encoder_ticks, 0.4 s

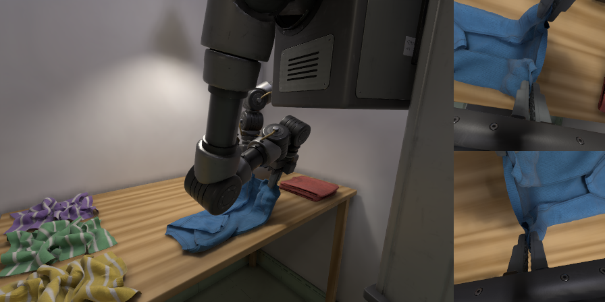R joints 84 -8 -119 76 -58 5 -20, 473 34 122, -7 5 -100, -28 96 7, 6. L joints 17 6 -65 116 -9 -110 90, 354 3 124, 38 4 -93, 27 -96 7, 4. Torso joints 885. Base. Camera -256 430 391, 90 -38 -21, -38 -92 2
3007,1958,691,2912,1385,2110,1817,6,2238,2122,1307,3370,1950,794,3069,4,885,0,0,2048

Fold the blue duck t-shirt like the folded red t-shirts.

3019,1926,731,2905,1384,2126,1840,7,2193,2192,1357,3502,1969,785,3026,7,885,0,0,2048
